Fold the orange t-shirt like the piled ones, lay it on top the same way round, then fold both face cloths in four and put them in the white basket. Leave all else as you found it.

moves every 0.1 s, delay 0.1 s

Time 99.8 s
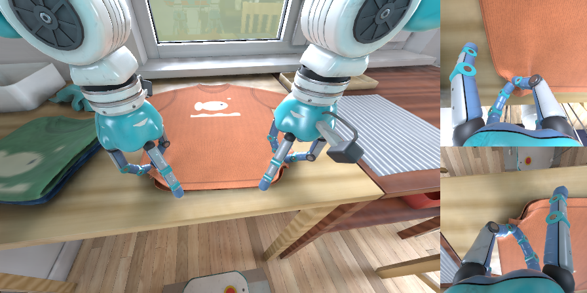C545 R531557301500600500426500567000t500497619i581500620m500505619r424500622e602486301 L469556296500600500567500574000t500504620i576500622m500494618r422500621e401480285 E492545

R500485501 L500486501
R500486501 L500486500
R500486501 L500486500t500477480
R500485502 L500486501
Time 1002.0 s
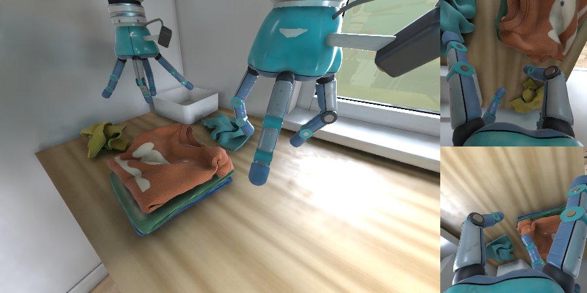C535 R519526298498600505409496540047t500469623i596500608m500530623r404500608e591466296 L460527345505600498521497402048t500531623i593500611m500470623r408500612e405463297 E500535

R523492501 L491491506
R518494500 L493494504
R514496500 L494496503
R508498500
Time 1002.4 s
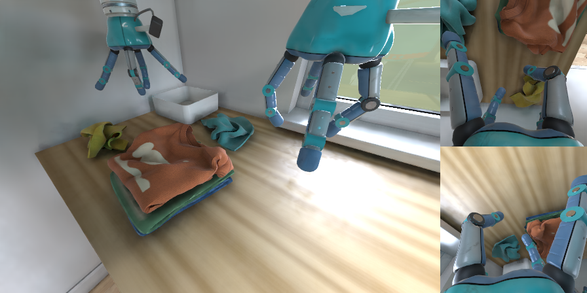C535 R528523298498600505409496540047t500469623i596500608m500530623r404500608e600464292 L456524348505600498521497402048t500531623i593500611m500470623r408500612e404462296 E500535

L499498500
hold
hold
R495499500t500501500 L502500497500499500500
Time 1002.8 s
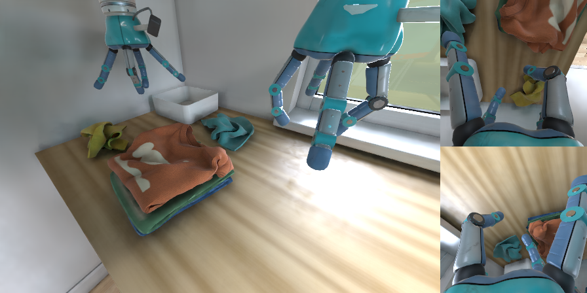C535 R529523299498600505408496540047t500469623i596500608m500530623r404500608e602464291 L455523348505600497521497402048t500531623i593500611m500470623r408500612e404462296 E500535

R490499502t500503500m500498500 L505501495
R485500504499501500500t500506498i499500501m500492498r501500501 L508502493500499501500
R482501505t500503500i500500501m500497500r499500500 L510503491500498501500t500501500i503500497
R479503506500502500500t500504499m500495499r500500501 L512504489500497501500t500497500i502500498m500505499r497500497
